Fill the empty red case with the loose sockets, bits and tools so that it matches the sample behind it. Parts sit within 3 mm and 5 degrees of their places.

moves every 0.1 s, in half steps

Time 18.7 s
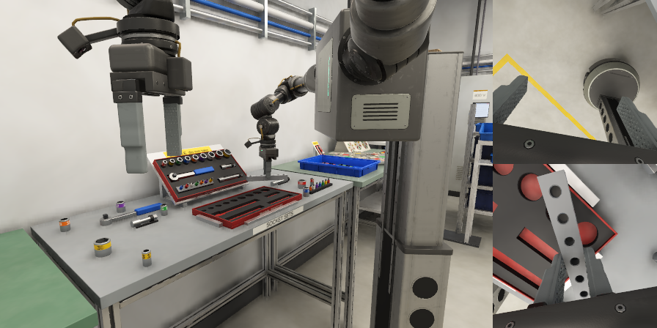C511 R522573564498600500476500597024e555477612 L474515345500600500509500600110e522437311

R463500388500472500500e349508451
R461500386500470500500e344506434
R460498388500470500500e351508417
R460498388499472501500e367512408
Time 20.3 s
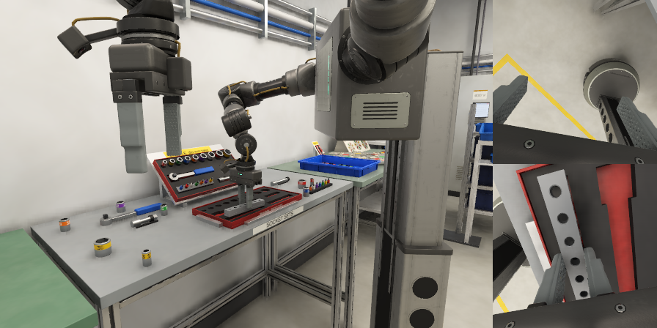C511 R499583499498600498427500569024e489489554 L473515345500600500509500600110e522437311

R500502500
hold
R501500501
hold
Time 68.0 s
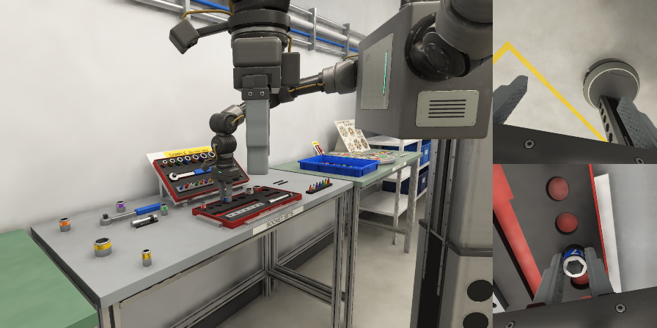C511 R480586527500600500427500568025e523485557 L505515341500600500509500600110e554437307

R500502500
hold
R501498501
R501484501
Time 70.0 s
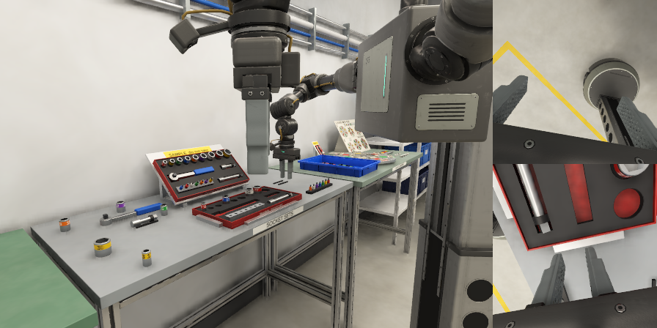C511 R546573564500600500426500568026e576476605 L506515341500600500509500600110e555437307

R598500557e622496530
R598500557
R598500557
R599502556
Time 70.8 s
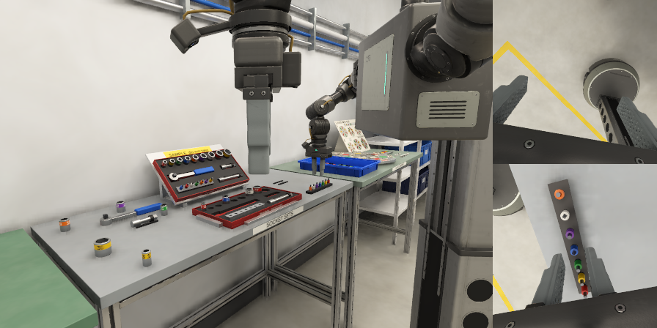C511 R584576585500600500427500568026e630475607 L506515341500600500509500600110e555437307

R522532515
R504522504
R499508501
hold
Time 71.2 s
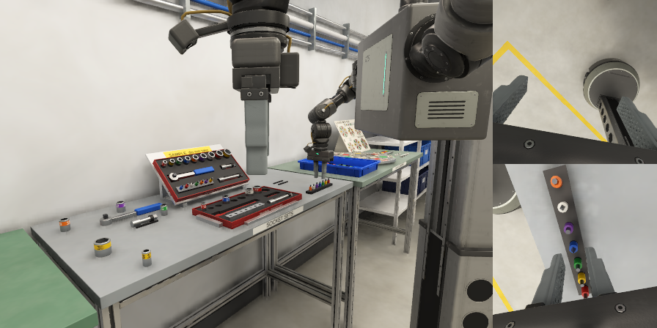C511 R585580587500600500426500568026e631474607 L505515341500600500509500600110e555437307

hold
hold
hold
R499508499
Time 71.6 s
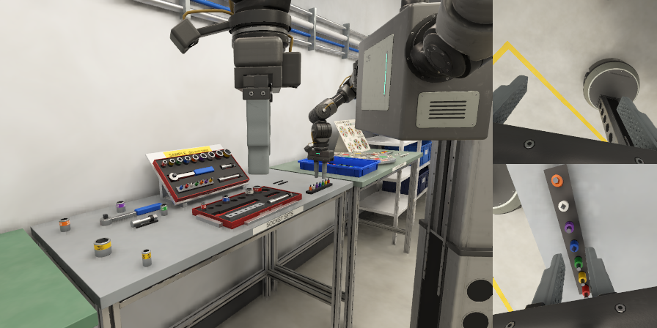C511 R586580586500600500427500568026e631474607 L506515341500600500509500600110e555437307

R499518499
R501532499
R501538499e461496508
R503534500
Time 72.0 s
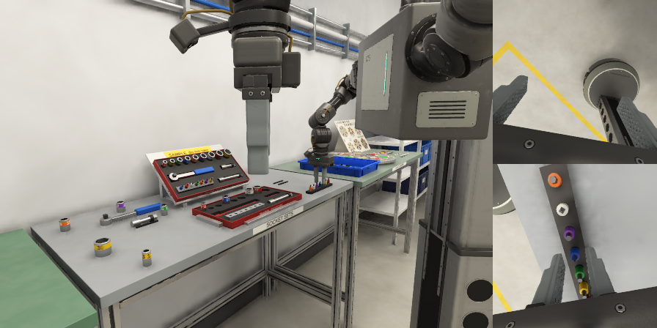C511 R586586586500600500426500568026e626474608 L506515341500600500509500600110e555437307

R500524500
R499512499
hold
hold
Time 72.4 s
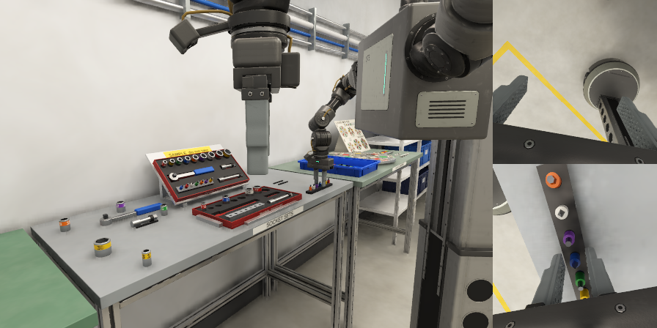C511 R586589586500600500427500568026e623475609 L506515341500600500509500600110e554437307

R501500501500500500474
hold
hold
hold
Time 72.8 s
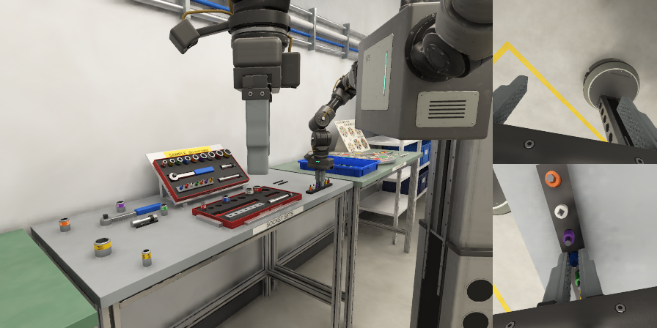C511 R586589586500600500426500568011e623474609 L506515341500600500509500600110e554437307

hold
hold
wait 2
R499484499
R497464497
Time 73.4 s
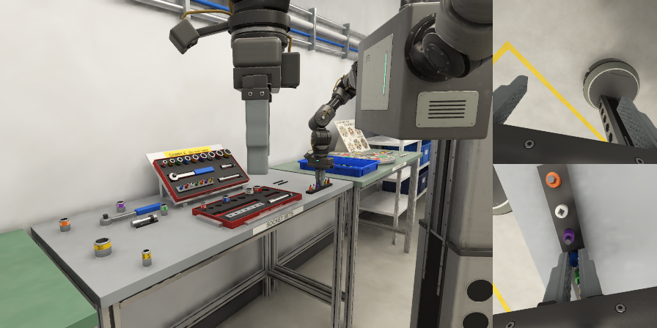C511 R586587586500600500427500568011e624474608 L505515341500600500509500600110e554437307

R492434491
R484418482
R462434459
R439462436
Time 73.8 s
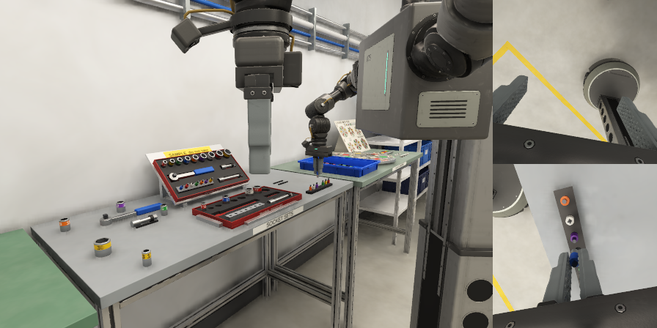C511 R580573580500600500427500568011e627472608 L506515341500600500509500600110e554437307

R421484423
R417496421
R417500418
R422500417
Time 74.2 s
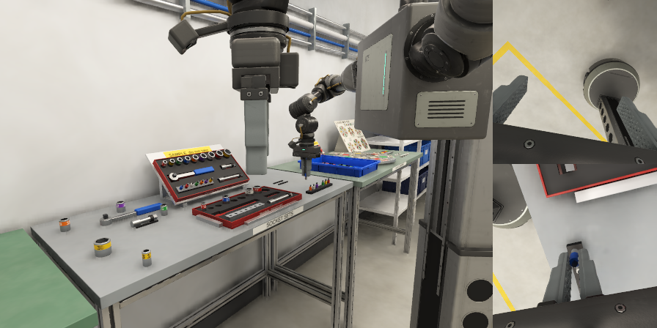C511 R563572564500600500426500568011e599477609 L505515341500600500509500600110e554437307

R423498419
R423500419e353508458
R420500418e358504445
R420500418e364496434
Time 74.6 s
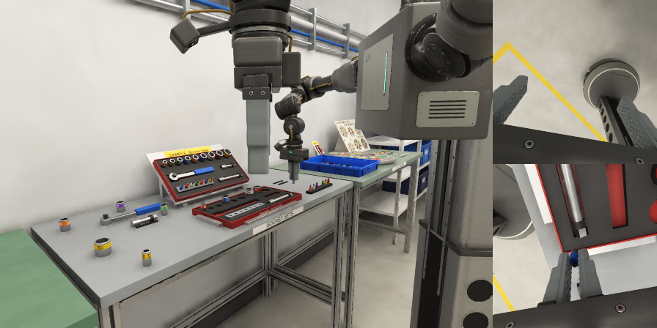C511 R547572547500600500427500568011e568479601 L506515341500600500509500600110e554437307

R420500418e376490429
R422498420e390492424
R423498419e402494422
R423500419
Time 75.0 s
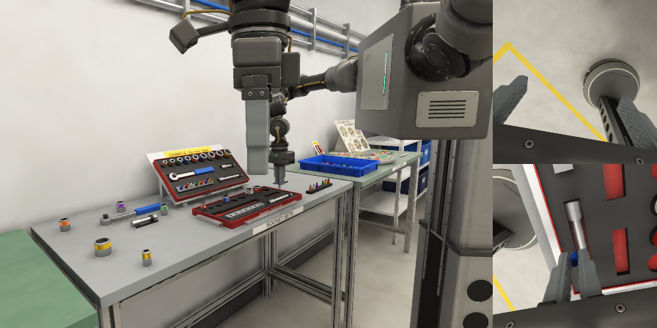C511 R531572530500600500427500568011e544478586 L506515341500600500509500600110e554437307

R420500418
R420498418
R422500420
R422500420
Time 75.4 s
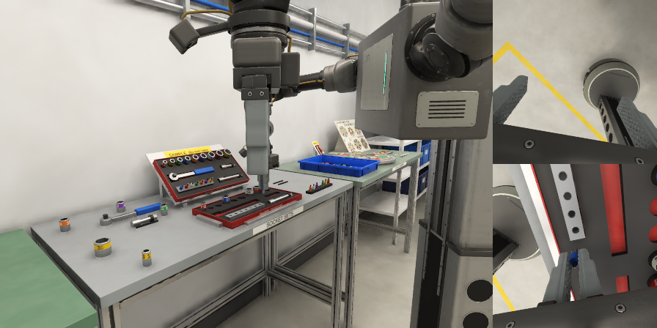C511 R514572513501600500426500568011e529478569 L505515341500600500509500600110e554437307

R422500420
R422498420
R422498420e456498405
R422502420e461498401
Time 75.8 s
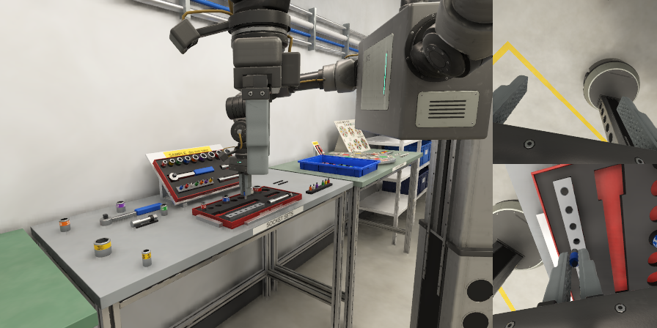C511 R498572497501600500426501568011e519479550 L506515341500600500509500600110e554437307

R430512429e471506412
R442526439e481518423
R463536463
R484536485
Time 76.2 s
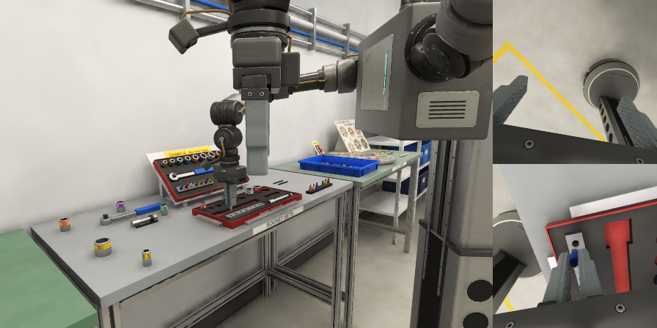C511 R487577486501600500426500568011e514481534 L505515341500600500509500600110e555437307

R497526500
R500514503
hold
R500502500
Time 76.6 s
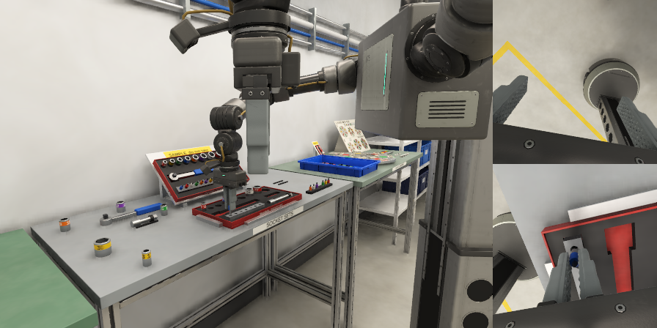C511 R487580486500600500426500568011e515484533 L506515341500600500509500600110e554437307

hold
hold
R501500501
hold
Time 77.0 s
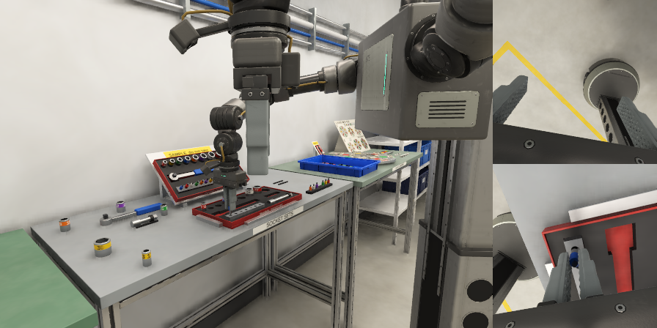C511 R487580486500600500426500568011e515484533 L506515341500600500509500600110e555437307

hold
R500502500
R500506500
R501512501
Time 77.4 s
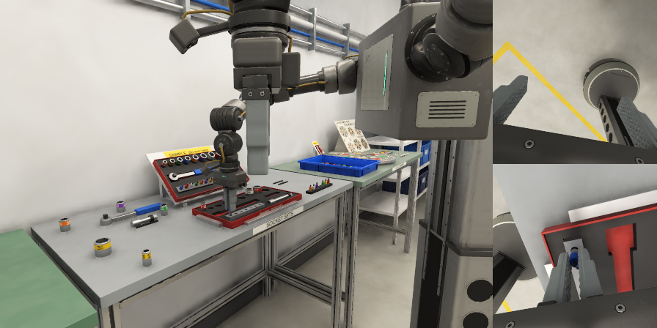C511 R487581486500600500426500568011e515485533 L506515341500600500509500600110e555437307

R501516501
R501518501
R500516500500500500510
R500510500
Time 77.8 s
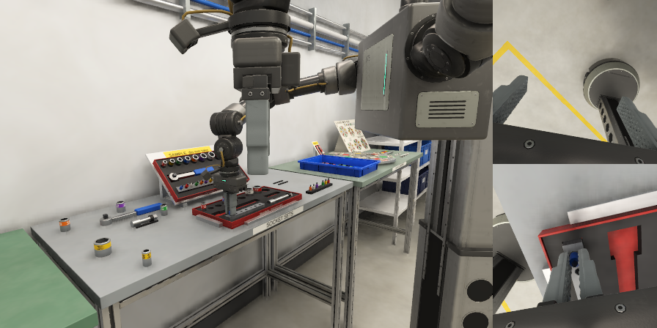C511 R487585486500600500426500568011e515487532 L506515341500600500509500600110e555437307

hold
R500500500
R500496500
R500484500
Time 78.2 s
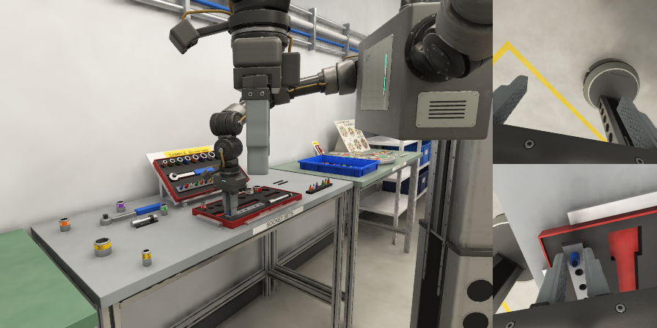C511 R487584486500600500426500568021e515487532 L506515341500600500509500600110e555437307

R504466504
R519448521
R538440539500500500505
R558458561e518466579
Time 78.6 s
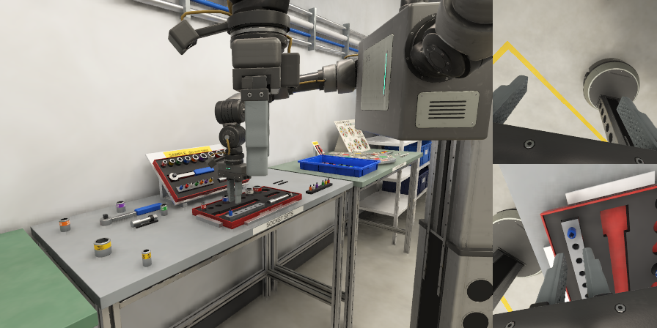C511 R492574491500600500426500568024e516481539 L505516341500600500509500600110e554437307

R574484578
R581498586
R582502584
R581502583
